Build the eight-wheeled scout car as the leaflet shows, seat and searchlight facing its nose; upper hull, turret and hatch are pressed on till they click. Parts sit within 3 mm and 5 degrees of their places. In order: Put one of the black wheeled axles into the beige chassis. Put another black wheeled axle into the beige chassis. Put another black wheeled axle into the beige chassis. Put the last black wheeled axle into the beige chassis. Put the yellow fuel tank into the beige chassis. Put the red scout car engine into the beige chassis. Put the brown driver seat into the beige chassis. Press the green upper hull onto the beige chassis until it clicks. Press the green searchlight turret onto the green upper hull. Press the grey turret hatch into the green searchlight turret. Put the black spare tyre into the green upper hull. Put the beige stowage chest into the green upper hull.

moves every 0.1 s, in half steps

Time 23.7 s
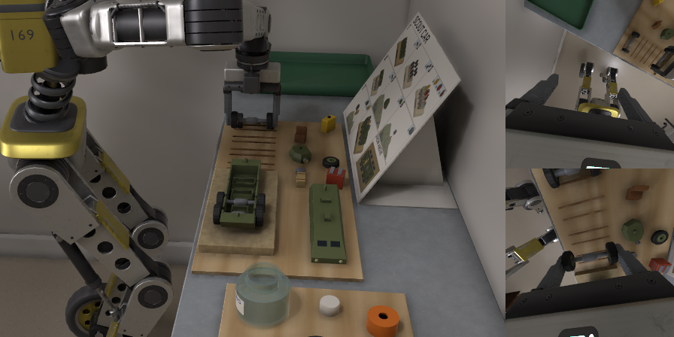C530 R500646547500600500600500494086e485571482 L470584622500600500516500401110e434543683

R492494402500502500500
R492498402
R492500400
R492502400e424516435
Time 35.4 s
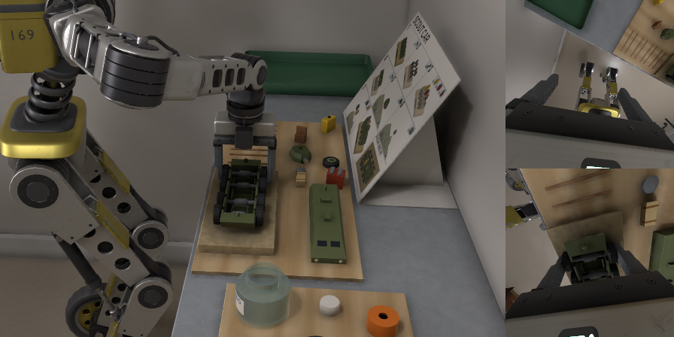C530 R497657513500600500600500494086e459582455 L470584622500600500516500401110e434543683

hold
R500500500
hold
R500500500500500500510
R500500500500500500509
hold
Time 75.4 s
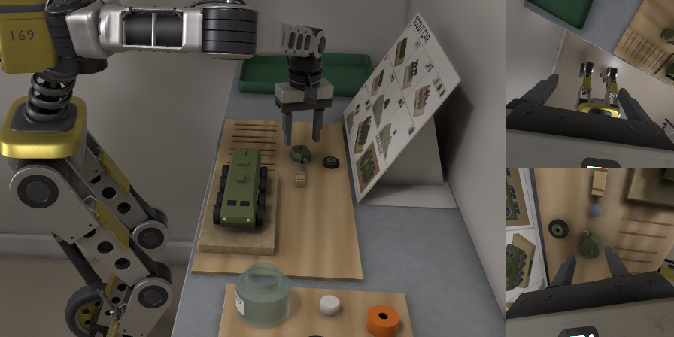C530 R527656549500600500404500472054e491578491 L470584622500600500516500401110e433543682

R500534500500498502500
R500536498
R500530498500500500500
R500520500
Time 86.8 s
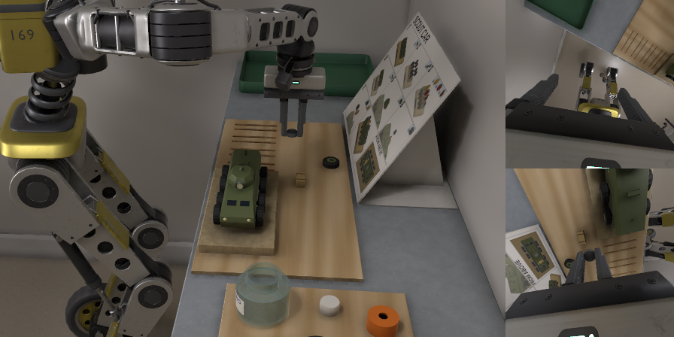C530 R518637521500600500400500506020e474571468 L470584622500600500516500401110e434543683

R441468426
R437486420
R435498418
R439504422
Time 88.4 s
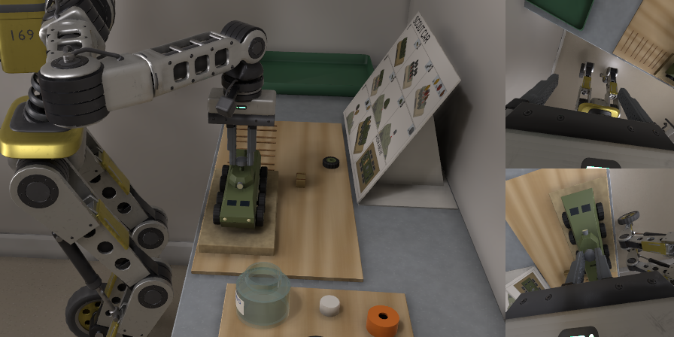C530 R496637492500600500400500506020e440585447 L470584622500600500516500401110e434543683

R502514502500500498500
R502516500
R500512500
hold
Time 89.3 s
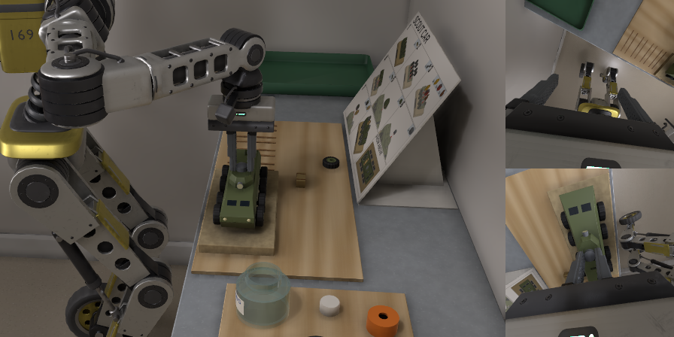C530 R496640493501600500400501506020e440585447 L470584622500600500516500401110e434542683

R500518500
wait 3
R500512500
R500508500
R500502500
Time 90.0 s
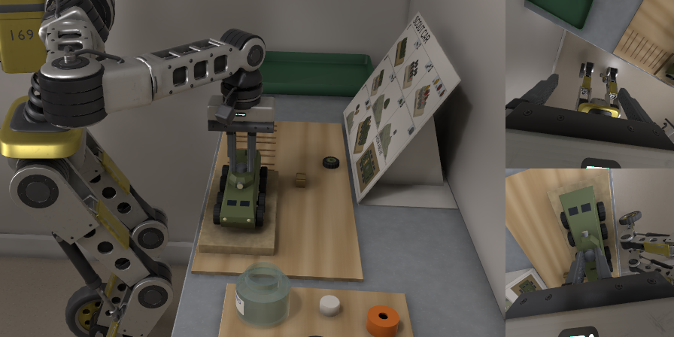C530 R496641493501600500400501506020e440585447 L470584622500600500516500401110e434543683

R502498500
hold
hold
R500496502500500500510
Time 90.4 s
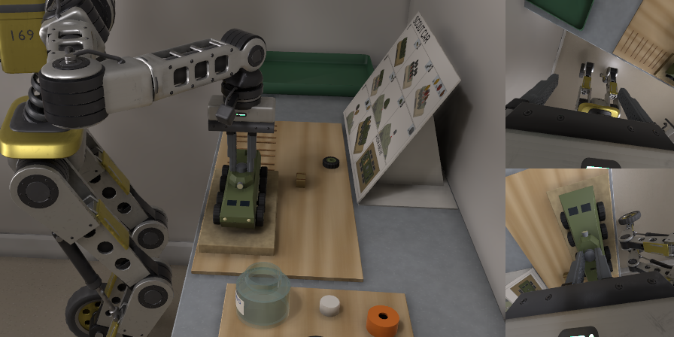C530 R496641493500600500400500506020e440585447 L470584622500600500516500401110e433543683

R500496502500500500509
R500500500
hold
hold
R500500500
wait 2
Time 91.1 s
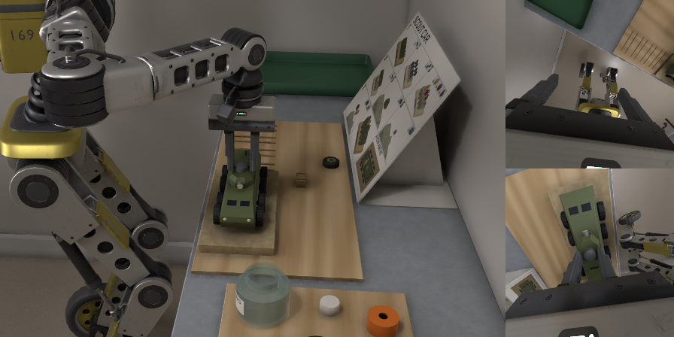C530 R496640493500600500400500506029e440585447 L470584622500600500516500401110e434543683

R502486502
R506472508
R526472526
R547482545
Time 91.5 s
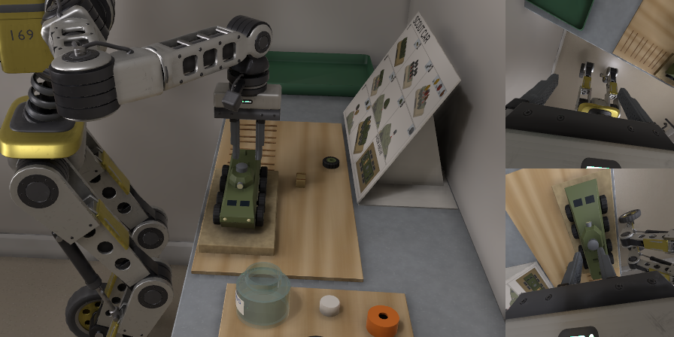C530 R500635497500600500400500506029e444583448 L470584622500600500516500401110e434543683

R564490564e586448537
R573494574500500500519
R579494577
R577500579
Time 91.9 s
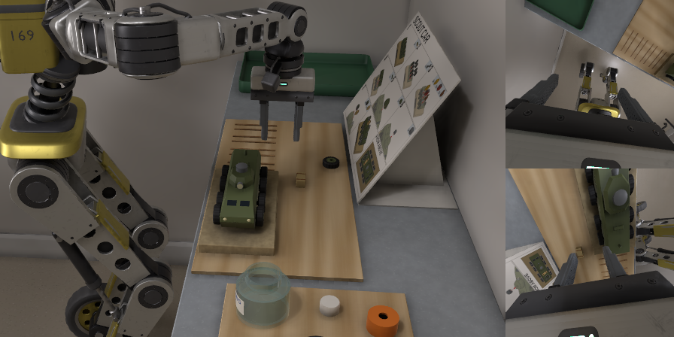C530 R515634513500600500400500506048e464572459 L470584622500600500516500401110e433543682

R577502579
R577504577
R577514575
R575528573
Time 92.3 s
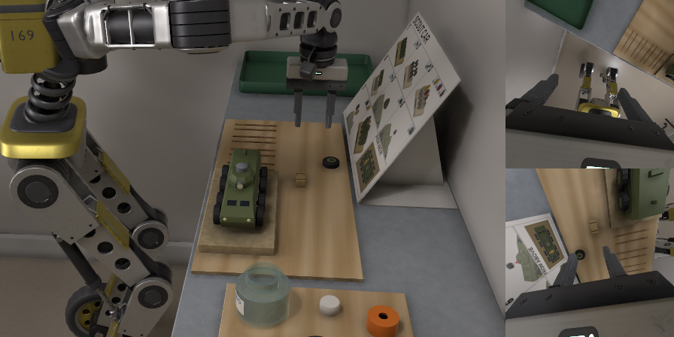C530 R532636529499600500400500506048e481570476 L470584622500600500516500401110e433543682

R564550564
R553570551
R536578532
R519574517
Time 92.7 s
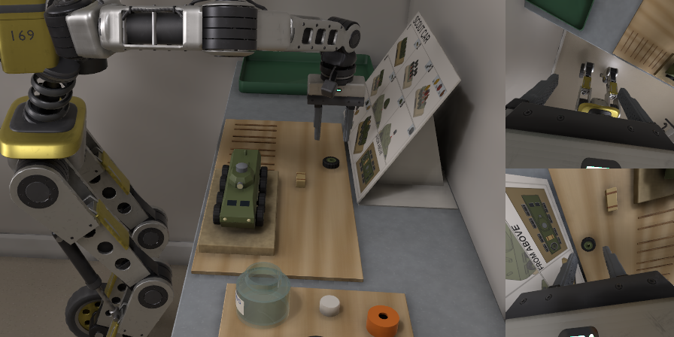C530 R542651540499600500400499506048e491576491 L470584622500600500516500401110e433543682

R506558506e509522515
R502540502
R502520500
hold
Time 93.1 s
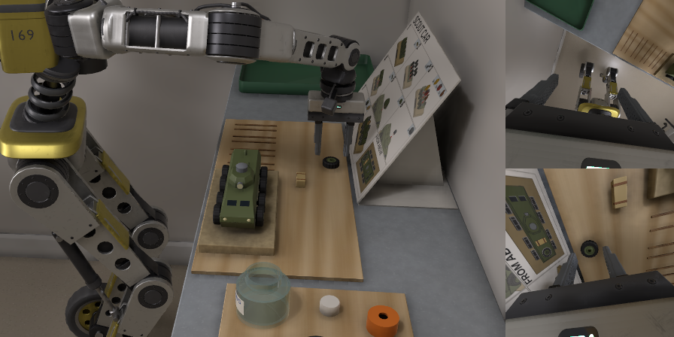C530 R542658540500600500400500506048e492580494 L470584622500600500516500401110e433543683

hold
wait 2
R500508498
R500516498
R500522498
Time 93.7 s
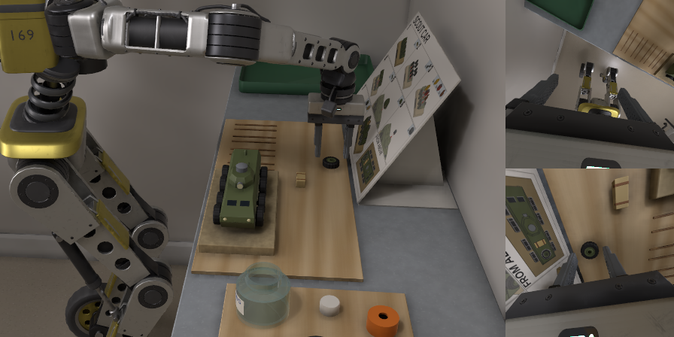C530 R542659540500600500400500506048e492581493 L470584622500600500516500401110e434543683

R500524500
R500522500
R500514502
R500506502
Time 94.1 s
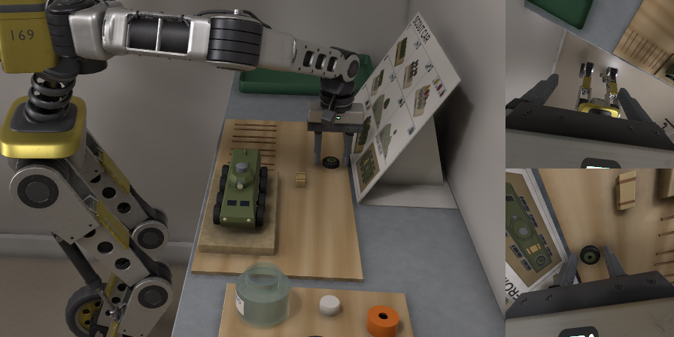C530 R542664540500600500400500506048e493583494 L470584622500600500516500401110e434543683

R500502500
hold
R500500500500500498483
hold
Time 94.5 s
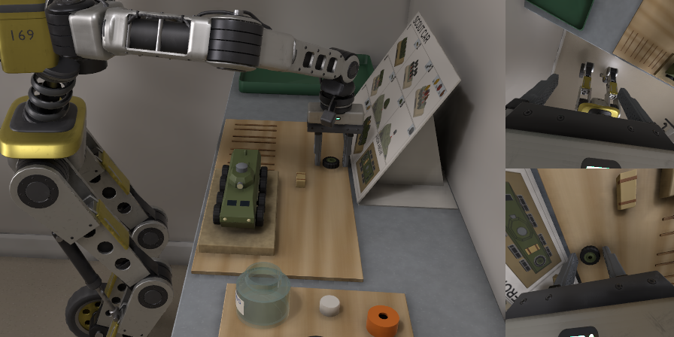C530 R542664540501600500400501506035e493583494 L470584622500600500516500401110e434543683

R500500500500500500500
hold
R500500500500500500495
hold
hold
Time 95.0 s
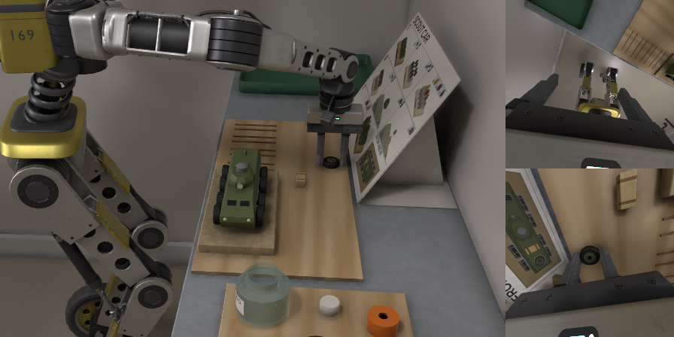C530 R542664540501600500400501506034e493583494 L470584622500600500516500401110e434543683

R500482500
R498462498
R492436497500496500500
R481420491500492502500
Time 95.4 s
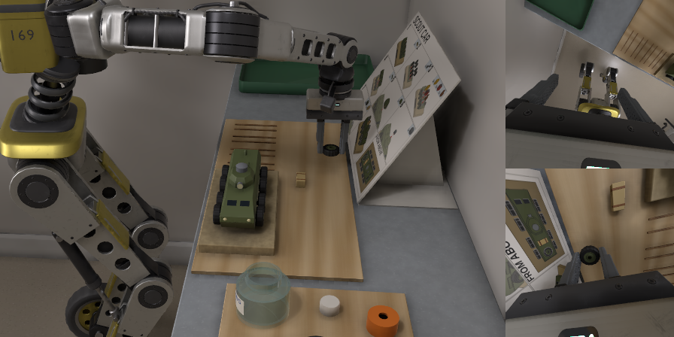C530 R541654539501600500400501504034e491579492 L470584622500600500516500401110e434543683

R467414482500484502500
R450420473500474500500
R432438464500458500500
R419458457500444502500
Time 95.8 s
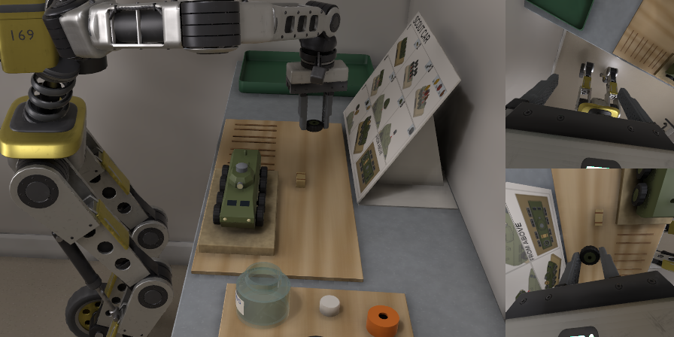C530 R529639533501600500402501480034e484571480 L470584622500600500516500401110e434543683

R413478453500432502500
R411492453500428502500e440498432
R411502453498430502500e438506436
R413506453498434502500
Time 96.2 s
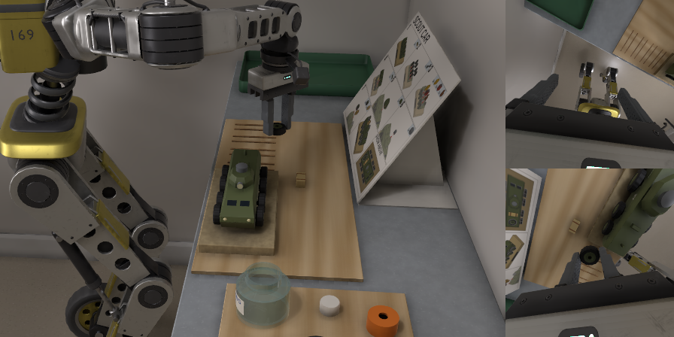C530 R510637522500600500425500434034e471571465 L470584622500600500516500401110e434543683

R423508459500446502500
R436510468500462502500
R456514477498478500500
R475516488500490500500
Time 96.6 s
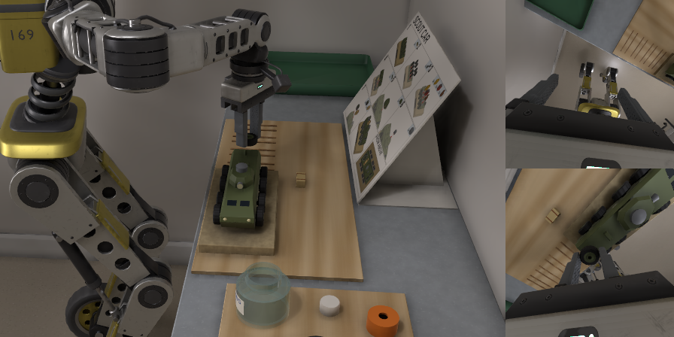C530 R498639516500600500444500417034e460576456 L470584622500600500516500401110e434543683

R490510495500496502500
hold
R500500500
hold
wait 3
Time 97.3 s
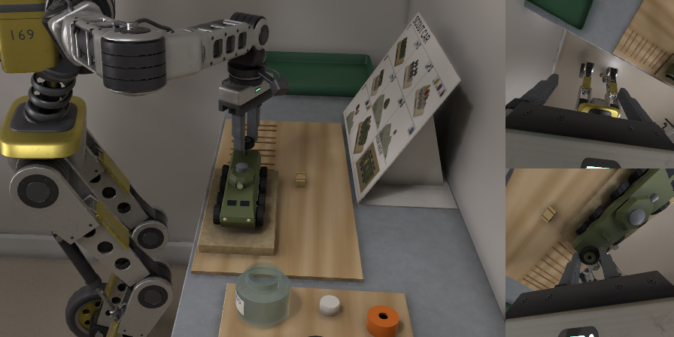C530 R497640515499600500445500417034e459577455 L470584622500600500516500401110e434542683

R500506500500500498500
R500514500
R500520500
R500520500
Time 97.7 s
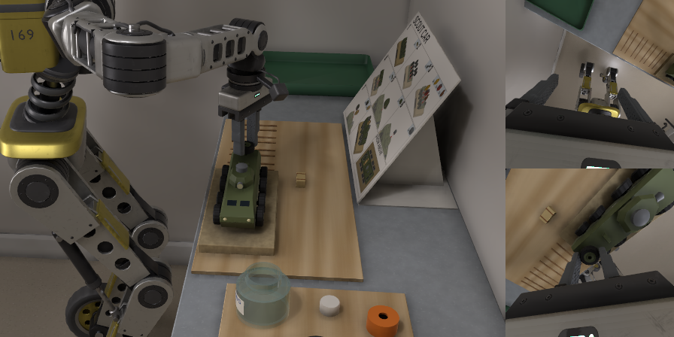C530 R497643515500600500445500417034e459577455 L470584622500600500516500401110e434542683

R500516500
R500510500
hold
hold
R500502500500502500510
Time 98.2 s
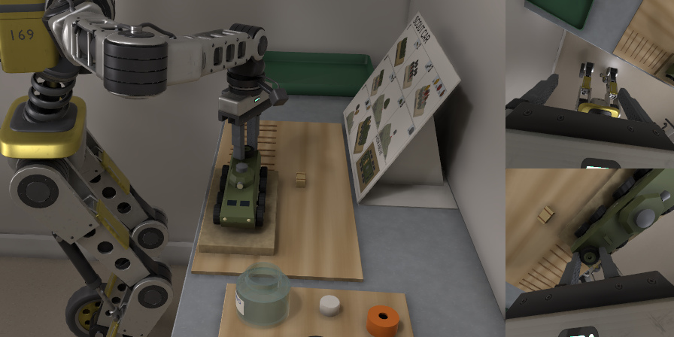C530 R497645516500600500445500417034e460578455 L470584622500600500516500401110e434542683

hold
hold
hold
hold
hold
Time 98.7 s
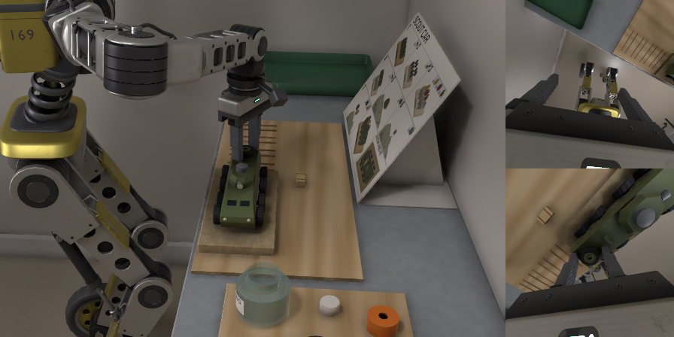C530 R497645515500600500444500417044e460578455 L470584622500600500516500401110e434542683

R502484500500498500500
R508470501500496500500
R530470506500488500500
R555480511500474500500e536478526
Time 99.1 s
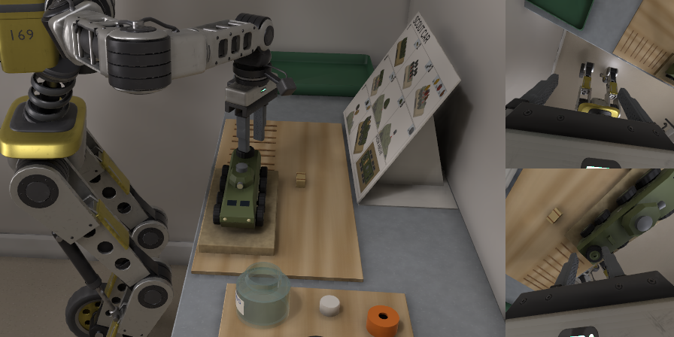C530 R502640516500600500450500413044e461577456 L470584622500600500516500401110e434542683

R581492515500456500500e553476541
R593504518500444500504
R587528519500450500500
R571552516500462500500
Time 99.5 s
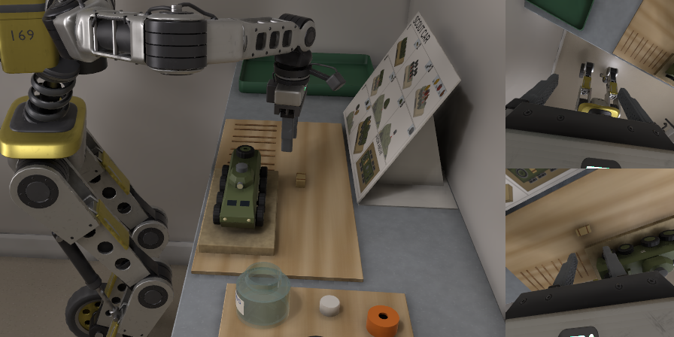C530 R520643520500600500484500401048e473574465 L470584622500600500516500401110e433543682

R547566509500476498500
R524566504500488498500
R510554499
R502536500
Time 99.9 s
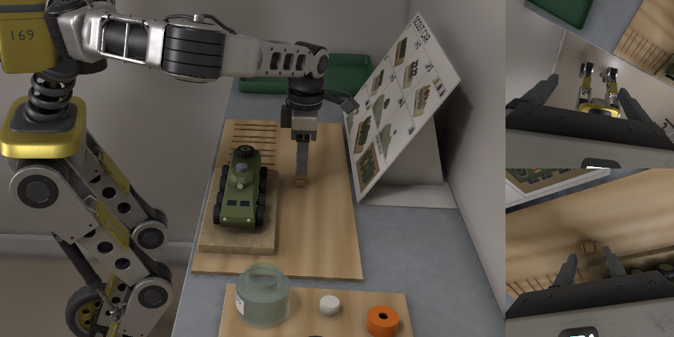C530 R525656521500600500492500400048e479578471 L470584622500600500516500401110e433543682

R500518500
hold
hold
R500500500
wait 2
R500508500
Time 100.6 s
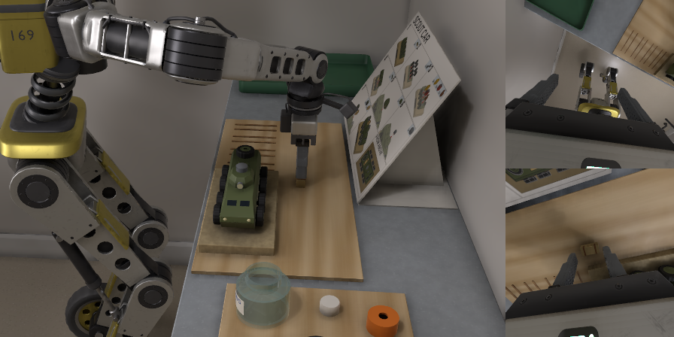C530 R525657521500600500492500400048e479579471 L470584622500600500516500401110e434543682

R500518498
R500526498
R500526500
R500522500
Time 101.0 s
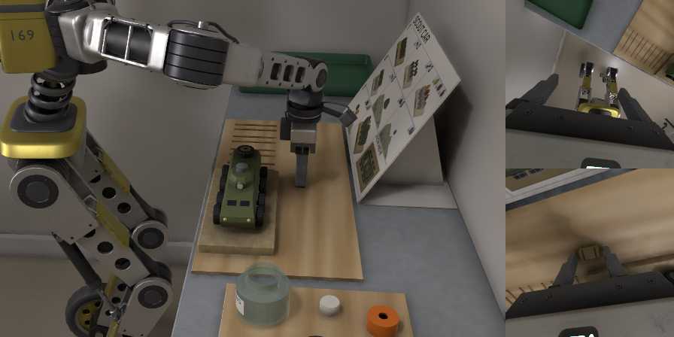C530 R525662521500600500492500400048e479581471 L470584622500600500516500401110e434543682

R500514500
R500506500
R500502500
R500500500500502500482
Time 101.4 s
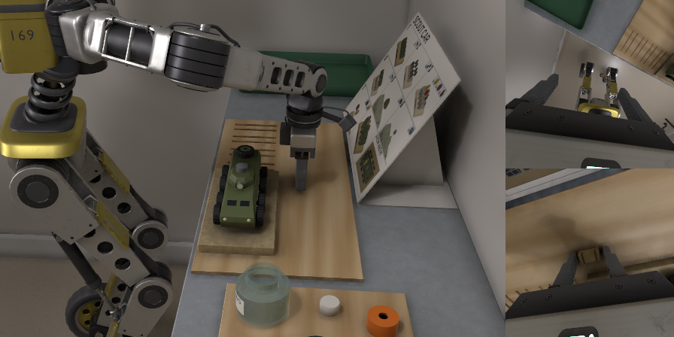C530 R525664521500600500492500400048e480582472 L470584622500600500516500401110e433543682

R500500500
hold
hold
R500500500500500500494
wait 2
R500482500e496486496
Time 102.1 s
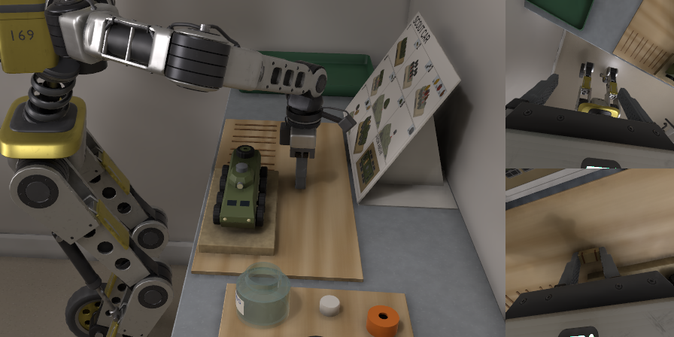C530 R525664521500600500491500400036e480582472 L470584622500600500516500401110e434543682

R498462500e494478494
R494438498500504500500
R488422495500512500500
R477416487500526500500
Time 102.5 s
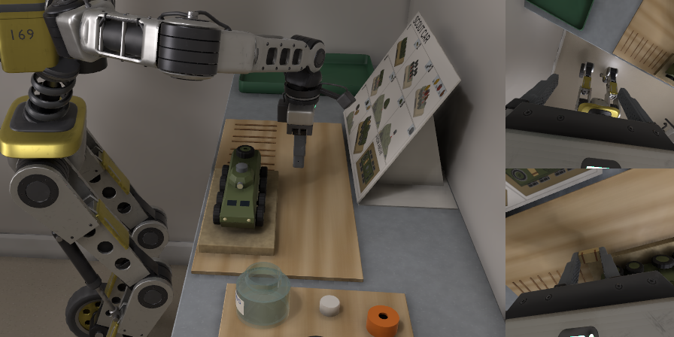C530 R523649520501600500484500401036e477577469 L470584622500600500516500401110e434542683

R467424480500542502500
R461446478500558502500
R459466479500568500500
R461482478500572500500e462496470
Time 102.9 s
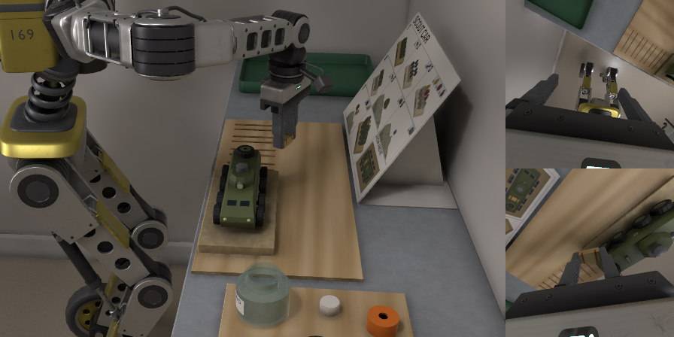C530 R515639516501600500443500418036e469574462 L470584622500600500516500401110e434542683

R461490478500572502500e464498474
R463498478500572502500e466506476
R463500478500574500500e464508476
R461502478500572500500
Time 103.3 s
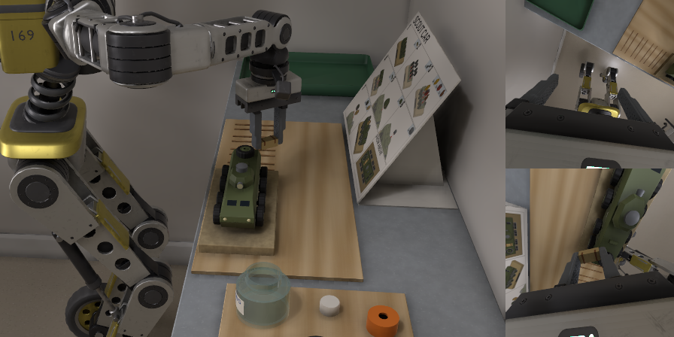C530 R506638511501600500409501459036e461575456 L470584622500600500516500401110e433543682

R459504479500568500500
R463506478500560500500
R467508480500550500500
R473512486500536502500
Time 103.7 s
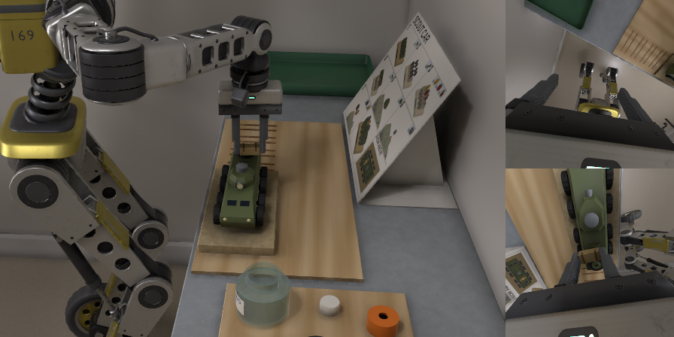C530 R498639506501600500400501499036e453579451 L470584622500600500516500401110e433543682

R479514491500522502500
R490510495
hold
hold
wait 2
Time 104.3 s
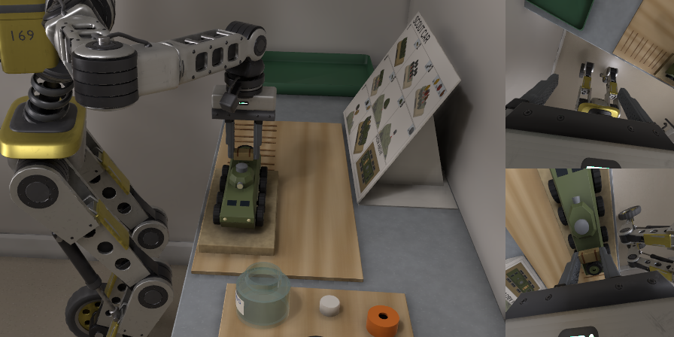C530 R496641505500600500400500506036e450580450 L470584622500600500516500401110e433543682

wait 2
R500506500
R500512500500502498500
R500514500
R500514500500500500500
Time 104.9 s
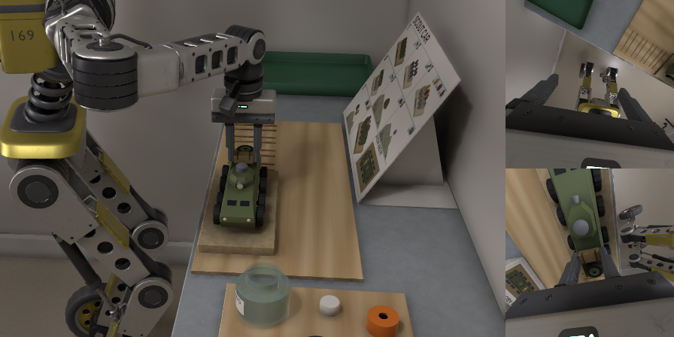C530 R496643505501600500400501507036e450581450 L470584622500600500516500401110e433543682

R500512500
R500508500
R500504500
hold
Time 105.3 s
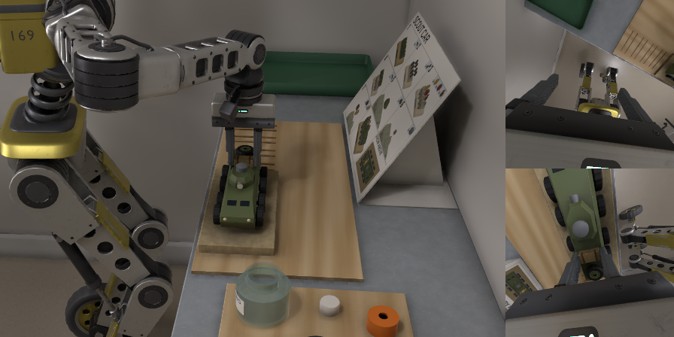C530 R497645505500600500400500506036e450581450 L470584622500600500516500401110e433543682

hold
R500502500500500500510
R500502500500500500507
hold
hold
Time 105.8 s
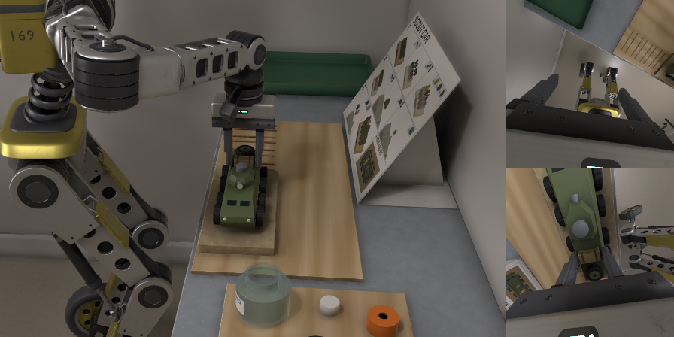C530 R497645505500600500400500506043e451581450 L470584622500600500516500401110e433543682

hold
hold
R500484500
R500466500
R498444500
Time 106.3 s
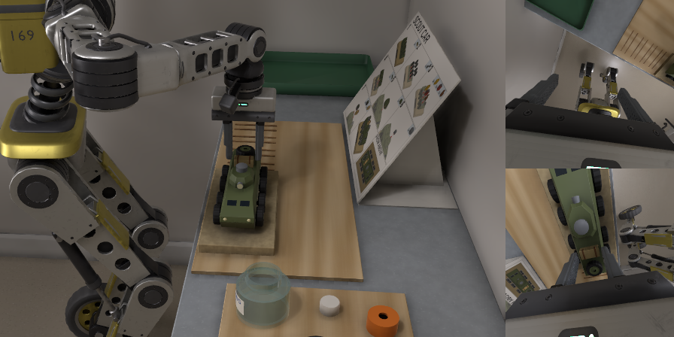C530 R496640505500600500400500506043e450581450 L470584622500600500516500401110e433543682

R494426500500500500540
R486414503500500500540
R476412505500500500540
R462418508500500500529
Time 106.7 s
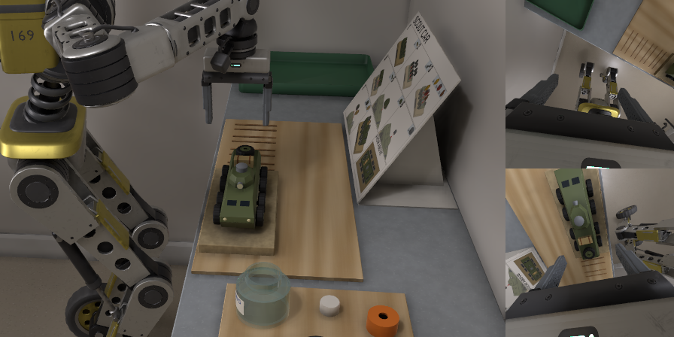C530 R492622506501600500400501506106e449579450 L470584622500600500516500401110e433543682

R452428509
R448448509
R450466509
R462480508
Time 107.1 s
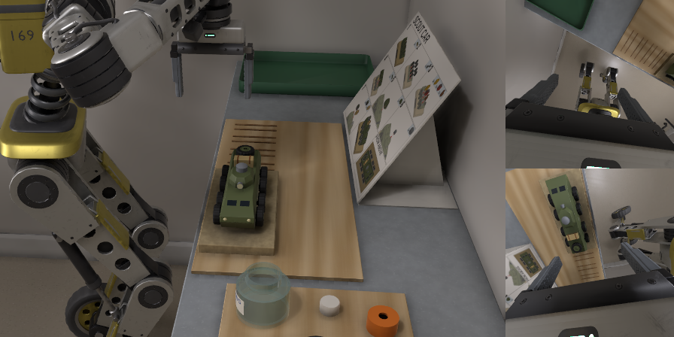C530 R482611508501600500400501506110e446578449 L470584622500600500516500401110e434543682

R474490506
R486496503
hold
R500500500
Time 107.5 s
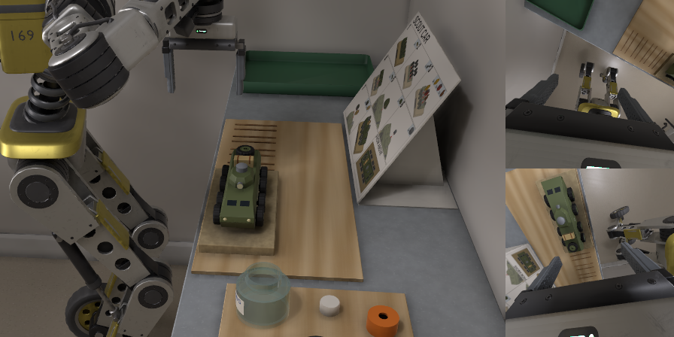C530 R479610508501600500400501506110e445578449 L470584622500600500516500401110e434543682

hold
hold
hold
hold
